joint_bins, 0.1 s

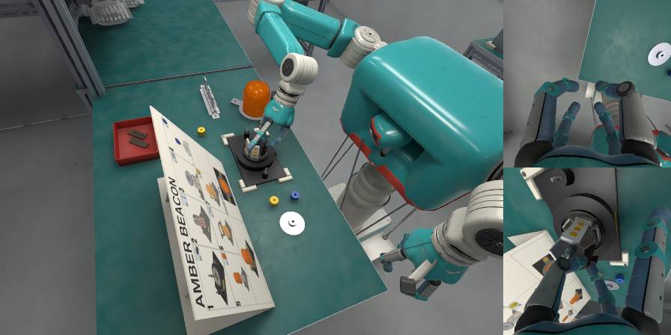R joints 98 64 -74 128 -99 75 154, 443 -145 841, 36 15 -92, -42 91 -1, 2, tips 0 -8 124, 95 0 110, 0 7 124, -94 0 111. L joints 94 80 -56 117 -68 103 27, 400 289 931, -1 1 -100, 81 -58 -1, 36, tips 0 25 123, 25 0 123, 0 -25 123, -25 0 123. Torso joints 255. Camera 733 271 1398, -30 -51 -81, -90 42 7

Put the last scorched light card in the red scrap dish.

128 128 128 128 128 128 128 0 128 130 127 126 128 130 128 126 127 130 128 130 128 128 128 128 128 128 128 73 128 128 128 128 128 128 128 128 128 128 128 128 128
